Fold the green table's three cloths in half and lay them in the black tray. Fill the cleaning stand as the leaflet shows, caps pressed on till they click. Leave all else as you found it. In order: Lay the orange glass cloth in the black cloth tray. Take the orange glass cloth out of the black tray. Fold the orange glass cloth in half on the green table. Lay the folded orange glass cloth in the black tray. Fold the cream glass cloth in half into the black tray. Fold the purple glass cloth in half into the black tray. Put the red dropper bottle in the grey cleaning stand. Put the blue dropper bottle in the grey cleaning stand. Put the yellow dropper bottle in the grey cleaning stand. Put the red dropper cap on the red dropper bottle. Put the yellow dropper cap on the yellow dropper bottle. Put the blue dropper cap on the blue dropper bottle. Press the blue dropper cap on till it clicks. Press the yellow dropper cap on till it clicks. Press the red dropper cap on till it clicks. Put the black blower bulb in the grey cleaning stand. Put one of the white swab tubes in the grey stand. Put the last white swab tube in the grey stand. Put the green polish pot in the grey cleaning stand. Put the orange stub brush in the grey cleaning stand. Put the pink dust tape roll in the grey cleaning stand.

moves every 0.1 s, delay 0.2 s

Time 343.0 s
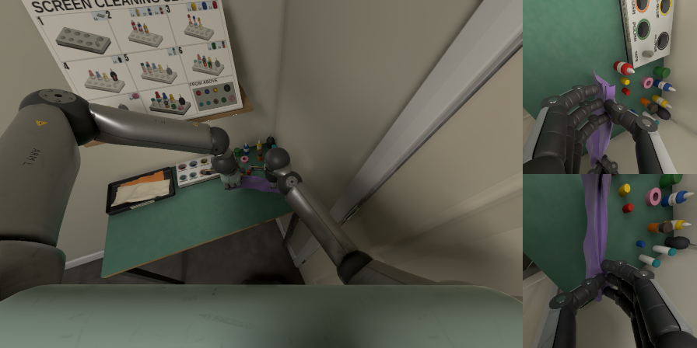C554 R516658361500592539499461592000t500485644i523498645m500501647r477495644e566630267 L476658361499592539499461592000t500500643i523477645m500483647r477496645e416552317 E500554

R500500499
hold
R500499499
hold
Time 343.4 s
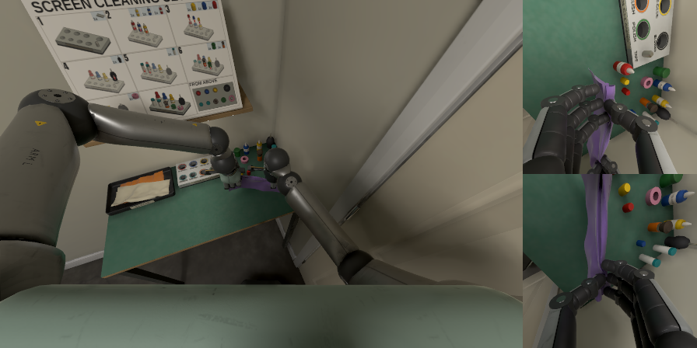C554 R516658361500592539499461592000t500485644i523498645m500501647r477495644e567630267 L476658361499592539499461592000t500500643i523477645m500483647r477496645e415552317 E500554

hold
R501499500
hold
hold
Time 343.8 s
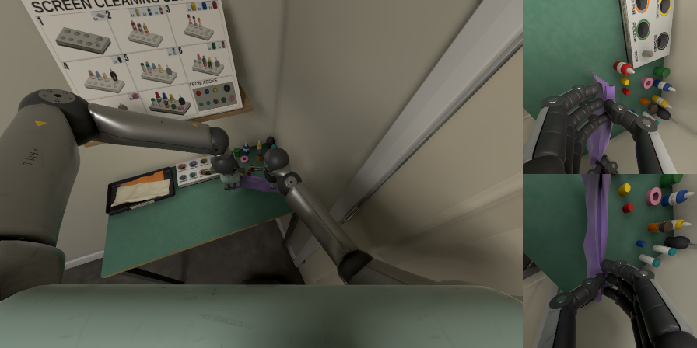C554 R516658361500592539499461592000t500485644i523498645m500501647r477495644e567630267 L476658361499592539499461592000t500500643i523477645m500483647r477496645e415552317 E500554

hold
R501498499
hold
hold
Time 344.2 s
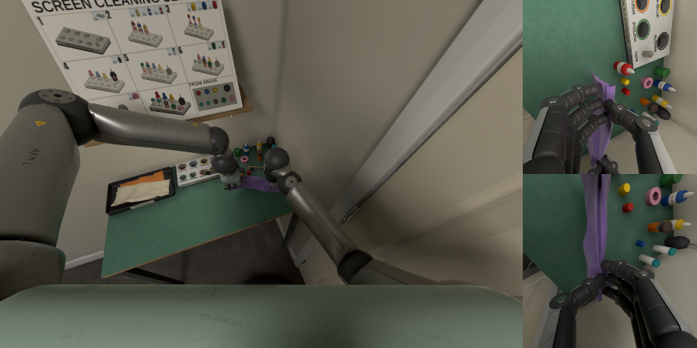C554 R516658361500592539499461592000t500485644i523498645m500501647r477495644e566630268 L476658361499592539499461592000t500500643i523477645m500483647r477496645e415552317 E500554

hold
hold
hold
hold
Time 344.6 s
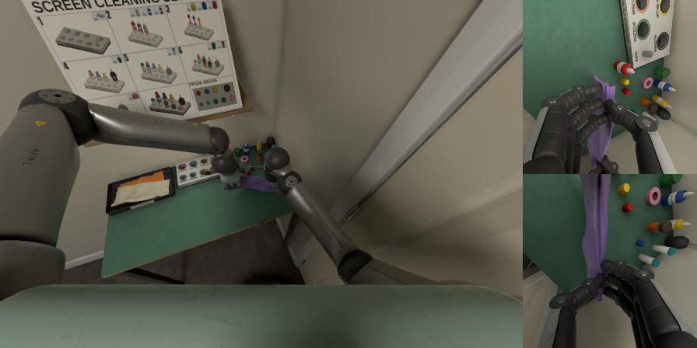C554 R516658361500592539499461592000t500485644i523498645m500501647r477495644e567630268 L476658361499592539499461592000t500500643i523477645m500483647r477496645e415552317 E500554

B500502501
B499509506
B497520513
B496531521
B495541527
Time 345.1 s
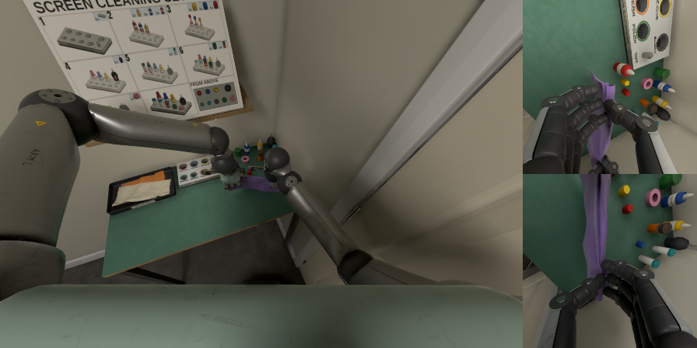C554 R515658361500592539499461592000t500485644i523498645m500501647r477495644e565630267 L475658361499592539499461592000t500500643i523477645m500483647r477496645e414552316 E500554

R495499499 B493550533
L498499499500501499500 B492556537
B491559539
B490563542
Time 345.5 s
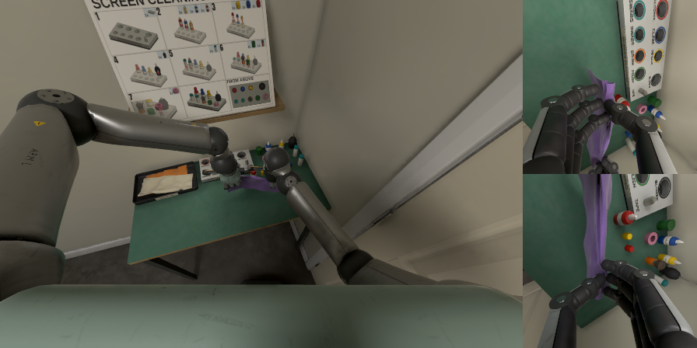C554 R515658361500592539499461592000t500485644i523498645m500501647r477495644e565630267 L475658361499592539499461592000t500500643i523477645m500483647r477496645e414552316 E500554

L500499498 B491562541
B491562542
B491558539
B492551534
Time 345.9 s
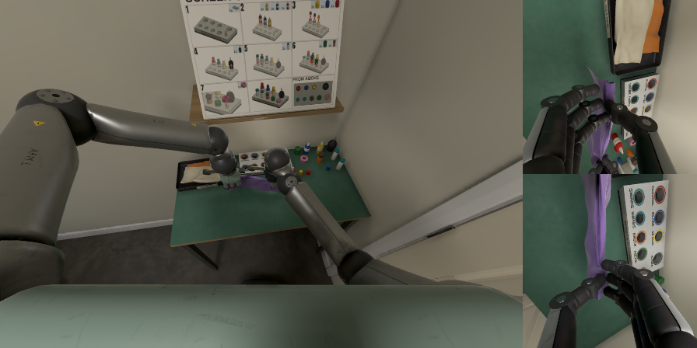C554 R516658361500592539499461592000t500485644i523498645m500501647r477495644e566630267 L476658361500592539500461592000t500500643i523477645m500483647r477496645e415551316 E500554

B494545530
B495535524
B497525517
B498515510
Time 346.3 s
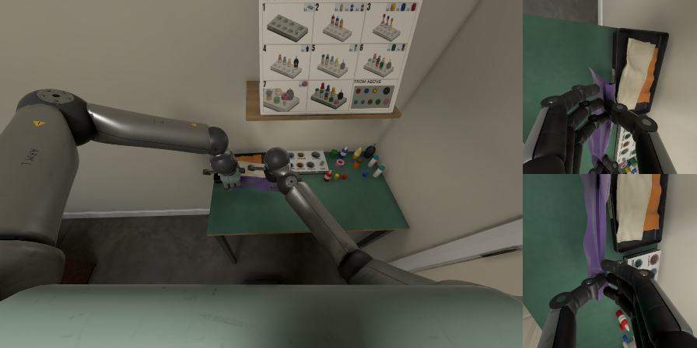C554 R517658361501592539499461592000t500485644i523498645m500501647r477495644e568630268 L477658361501592539499461592000t500500643i523477645m500483647r477496645e417552317 E500554

hold
hold
hold
hold
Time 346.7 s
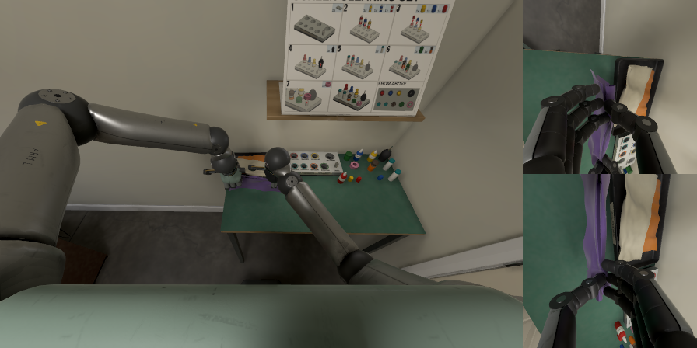C554 R517658362501592539499461592000t500485644i523498645m500501647r477495644e568630267 L477658361500592539500461592000t500500642i523477645m500483647r477496645e417552317 E500554

hold
hold
L500499499
hold
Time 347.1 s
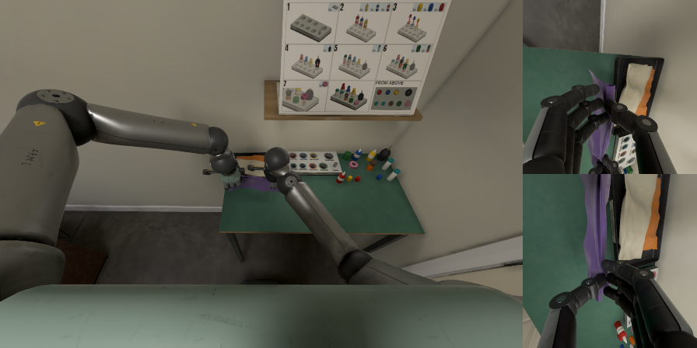C554 R516658361500592539499461592000t500485644i523498645m500501647r477495644e566630268 L476658361500592539500461592000t500500642i523477645m500483647r477496645e415552316 E500554

hold
hold
hold
hold
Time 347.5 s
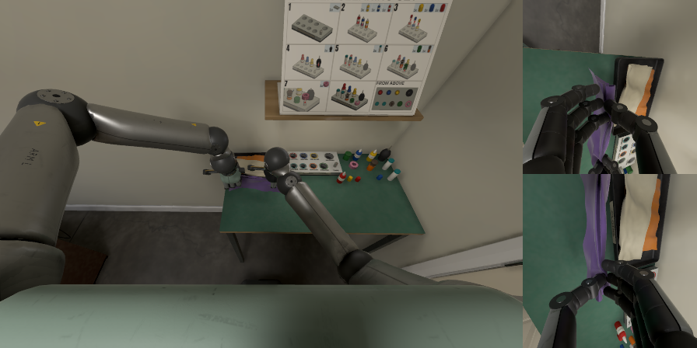C554 R516658361500592539499461592000t500485644i523498645m500501647r477495644e566630268 L476658361500592539500461592000t500500642i523477645m500483647r477496645e415552316 E500554

hold
hold
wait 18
R501499505502500500500 L500499505501500500500
R501499512504500500500 L500498512503500500500
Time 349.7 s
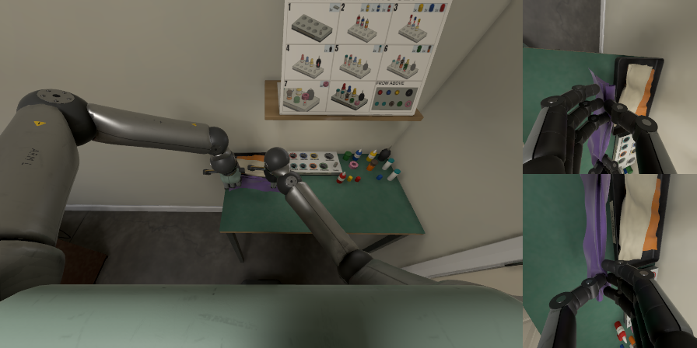C554 R516658361500592539499461592000t500485644i523498645m500501647r477495644e566630268 L476658361500592539500461592000t500500642i523477645m500483647r477496645e415552316 E500554

R500498518505500500500 L500497518505500500500
R500498521506500500500 L500497522506500500500
R500498523507501500500 L500498524506501500500
R500498524507501501500 L500498524506500500500
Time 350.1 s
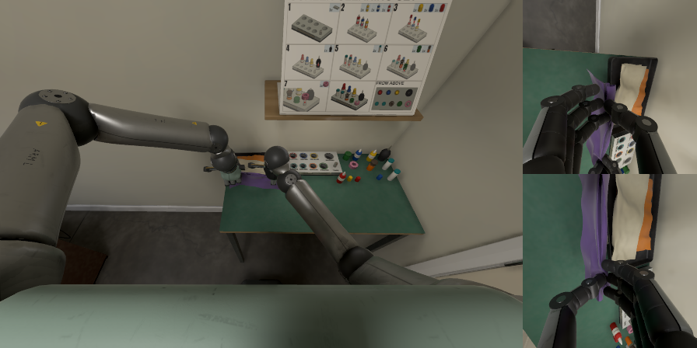C554 R516658367500590543499457590000t500485644i523498645m500501647r477495644e567629270 L476658366500590543500457590000t500500642i523477645m500483647r477496645e415552317 E500554

R500498524508500501500 L500498524506500500500
R500498524508500500500 L500498525506500500500
R500499524507500500500 L500498524506500500500
R500499524506500500500 L500499525506501500500e507501503
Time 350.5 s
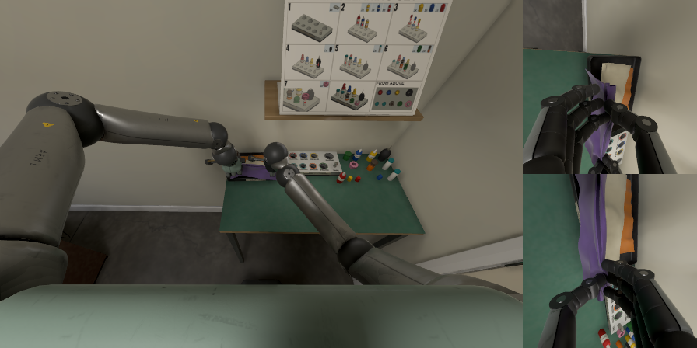C554 R516657378500585552500448585000t500485644i523498645m500501647r477495644e567626275 L476657378500586550500450586000t500500642i523477645m500483647r477496645e417553317 E500554

R500499523506500500500 L500499524506501500500
R500499524506500500500 L500498525505500500500
R500499524506500501500 L500500524505500500500
R500500524506500501500 L500500524505500500500
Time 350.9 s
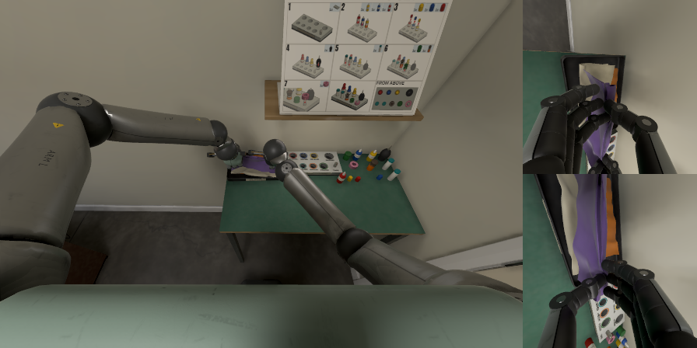C554 R515657389501580560500440580000t500485644i523498645m500501647r477495644e567623280 L476657389500582557501443582000t500500642i523477645m500483647r477496645e420554318 E500554

R501500524505500500500 L500500524505500500500
R500500524505500500500 L500499525505500499500
R500500524504500500500 L500500525
R501500523503500500500 L500501523502500500500
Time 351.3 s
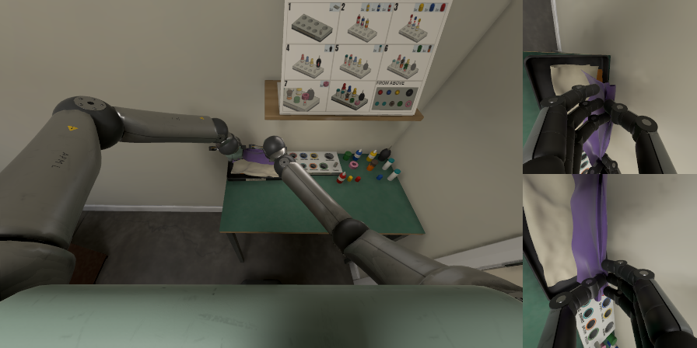C554 R515657401501575566500434575000t500485644i523498645m500501647r477495644e564620285 L475657401500578563501437578000t500500642i523477645m500483647r477496645e424557319 E500554

R501500521 L501501522503500500500
R501500519502499500500 L501500519
R501499514 L501500514
R501499508501500500500 L501500509501500500500
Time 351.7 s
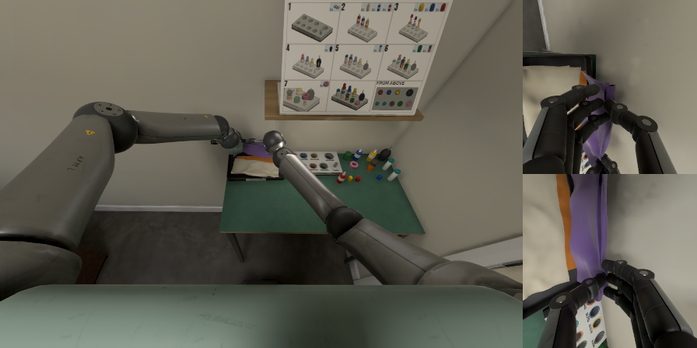C554 R515658411501572569500431572000t500485644i523498645m500501647r477495644e559615291 L475658412501575566500434575000t500500642i523477645m500483647r477496645e429560319 E500554

R501499503 L500499503
hold
hold
hold
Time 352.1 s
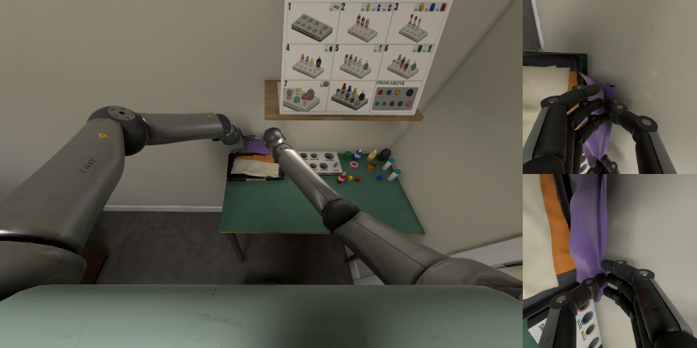C554 R515658416500571570500430571000t500485644i523498645m500501647r477495644e557612294 L475658416501575567500433575000t500500642i523477645m500483647r477496645e433562320 E500554

hold
hold
hold
hold
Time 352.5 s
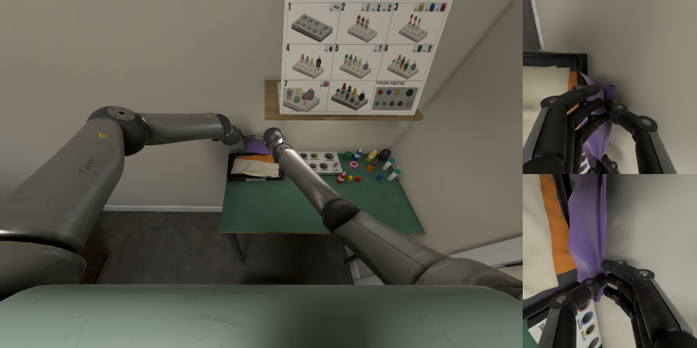C554 R515658416500571571500429571000t500485644i523498645m500501647r477495644e557612294 L475658416501574567500433574000t500500642i523477645m500483647r477496645e433562320 E500554

hold
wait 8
R500502497 L500502497
R500506495499500500500 L500506495499500500500
R500509492497500500500 L499509493498500500500
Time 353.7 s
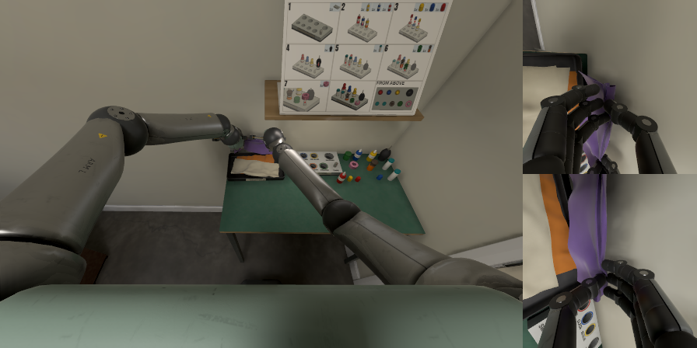C554 R515658416500571571500429571000t500485644i523498645m500501647r477495644e557612294 L475658416501574567500433574000t500500642i523477645m500483647r477496645e432562320 E500554

R500511490496500500500 L499511492498500500500
R500512489496500500500 L500512490498500500500
R500512489497500500500 L500512489498500500500
R500511489497500500500 L500511489498500501500
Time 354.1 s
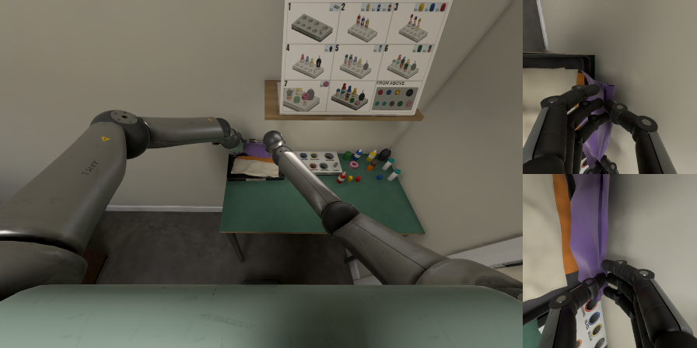C554 R515663413500574567500433574000t500485644i523498645m500501647r477495644e557613293 L475663414501576565500435576000t500500642i523477645m500483647r477496645e433564319 E500554

R500511488496500500500 L500511489497500501500e507505500
R500510488496500500500 L500510489497500500500e506504500
R501510487496500500500 L500509488497500500500
R501509487495500500500 L500509487496500500500
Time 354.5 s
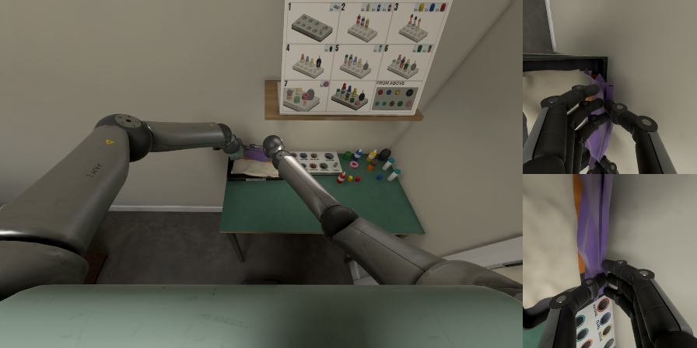C554 R515669408500578563500437578000t500485644i523498645m500501647r477495644e557615291 L475669410500579562500438579000t500500642i523477645m500483647r477496645e433566319 E500554

R500509486495500500500 L500508487496500500500
R500508486495500500500 L500508487496500500500
R501508486495500500500 L500508486496500500500
R501507486496500500500 L500507486496500500500
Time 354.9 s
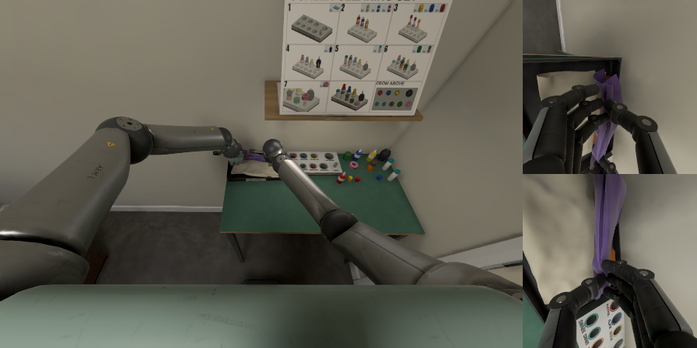C554 R515674403500582557500443582000t500485643i523498645m500501647r477495644e556617289 L475674404500582557500443582000t500500642i523477645m500483647r477496645e433568319 E500554

R500507485497500500500 L500507486497500500500
R500507485497500500500 L500507486497500500500
R500507485497500500500 L500507485497500500500
R501506485498500500500 L500506486497500500500
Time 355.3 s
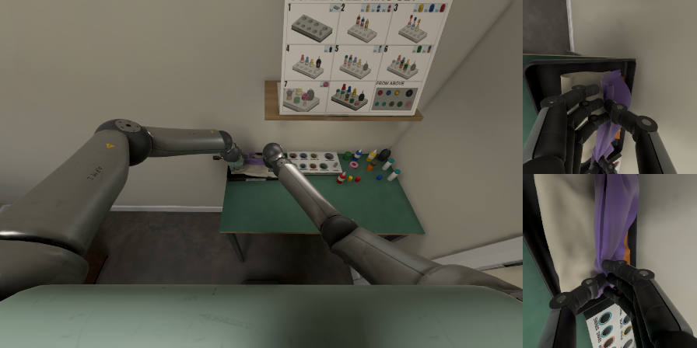C554 R515678397500585552500448585000t500485643i523498645m500501647r477495644e557619286 L475677399500585553500447585000t500500642i523477645m500483647r477496645e432569318 E500554

R501505487498500500500 L500505488498500500500
R501503490 L500503491498500500500
R501502493499500500500 L500501493
R500500496 L500500496
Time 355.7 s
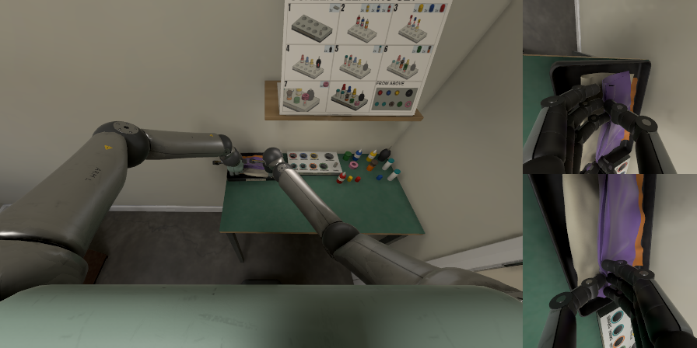C554 R515680391500587549500451587000t500485643i523498645m500501647r477495644e558622283 L475681393501587549500451587000t500500642i523477645m500483647r477496645e430570318 E500554

hold
hold
R501499499
hold
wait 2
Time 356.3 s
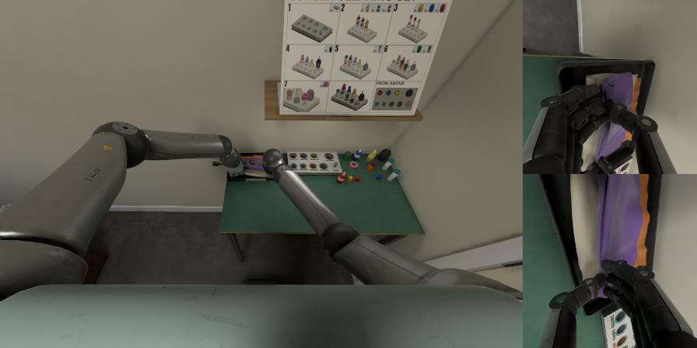C554 R515681390500587549500451587000t500485643i523498645m500501647r477495644e558622281 L475681392501587549500451587000t500500642i523477645m500483647r477496645e430570318 E500554

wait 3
R501500497499500500500 L500499497499500500500
R501500496497500500500 L500500495497500500500
R500500496496500500500 L500500494496500500500
R500500496495500500500 L500500492496500501500
R500500496495500500500 L500500492495500501500
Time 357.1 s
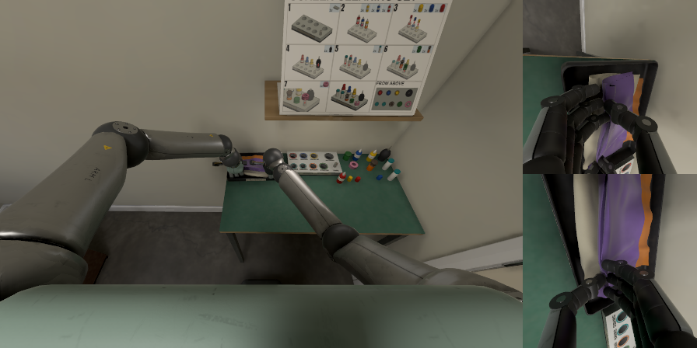C554 R515681389500589546500454589000t500485643i523498645m500501647r477495644e557622282 L475681391501589546500454589000t500500642i523477645m500483647r477496645e430570318 E500554

R500500495495500500500 L500500492494500500500
R500501496496500500500 L501500493496500500500i500501500
R501500497497500500500 L501500495497500500500
hold
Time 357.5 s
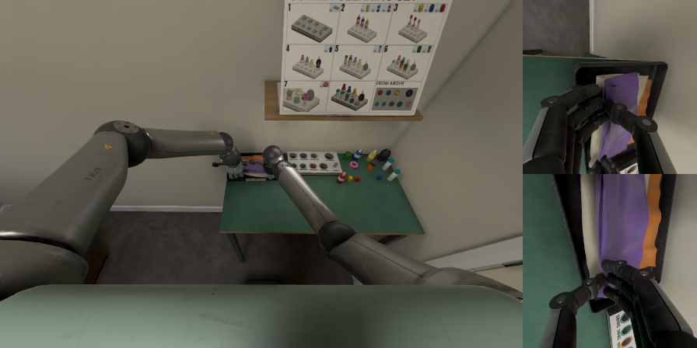C554 R515682388500592539500461592000t500485643i523498645m500501647r477495644e555621283 L475682388500592539500461592000t500500642i523477645m500483647r477496645e431569318 E500554

L500499498
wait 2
R500499499r500501500
Rt500502499i500505501m500500498r500506501 Lt500502500i500500501m500503499r500497501
Rt500497501i500514502m500510500r500516503 Lt500513502i500502501m500500499r500490501
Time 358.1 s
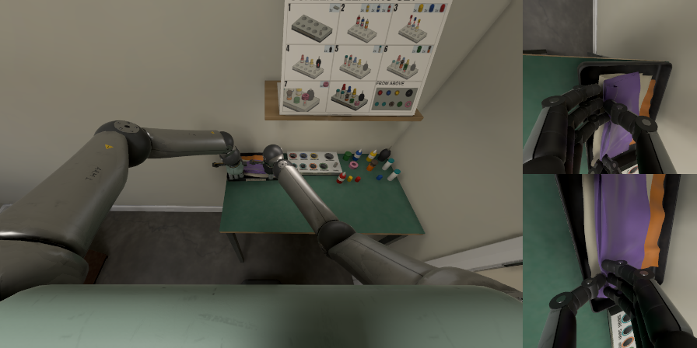C554 R515682387500593538500462593000t500485643i523498645m500501647r477495644e554621283 L475682387500593537500463593000t500500642i523478645m500483647r477496645e431569318 E500554

Rt500494502i500517502m500516500r500517502 Lt500520503i500503501m500498500r500486502
Ri500517501m500516500r500518501 Lt500519502r500488501
hold
Rm500505500 Lt500506500
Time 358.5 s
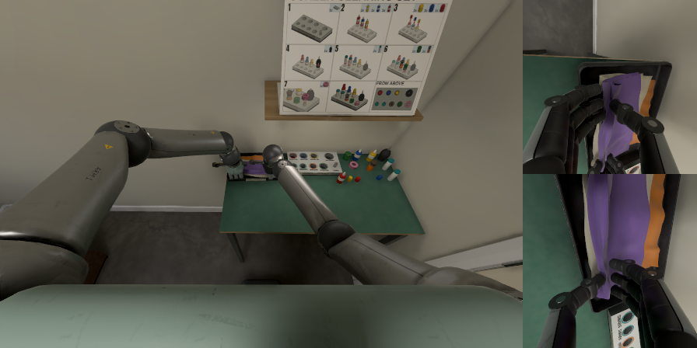C554 R515682387500593538500462593011t500483644i523511646m500512647r477509646e554621283 L475682387500593537500463593011t500512645i523480646m500483646r477486646e431569318 E500554

Rt500499500 Lm500499500
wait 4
R500498498 L500498498
R500495495 L500496495
R501492492 L500492492
